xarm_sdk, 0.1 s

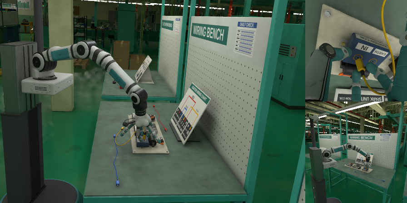R 722 -218 889, 10 22 -97, 27 93 24, 40, tips 0 -27 147, 112 -37 130, 16 23 147, -16 23 147, -112 -37 130. Base. Camera 895 -1758 1531, -8 96 -27, 99 10 6
arm.set_servo_cartesian([721.7, -218.5, 889.1, 166.0, 2.1, 163.1])
arm.set_gripper_position(214)
arm.move_thumb(0.0, -26.8, 147.0)
arm.move_index(112.4, -36.5, 129.6)
arm.move_middle(16.5, 23.3, 146.5)
arm.move_ring(-16.3, 23.4, 146.8)
arm.move_little(-112.3, -36.5, 129.6)
base.move(0.0, 0.0, 0.0)

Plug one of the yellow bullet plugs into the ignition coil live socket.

arm.set_servo_cartesian([721.3, -221.2, 890.5, 171.9, 0.8, 162.8])
arm.set_gripper_position(206)
arm.move_thumb(0.0, -26.9, 147.0)
arm.move_index(112.3, -36.5, 130.2)
arm.move_middle(16.3, 22.6, 146.3)
arm.move_ring(-16.0, 22.8, 146.6)
arm.move_little(-112.3, -36.5, 130.2)
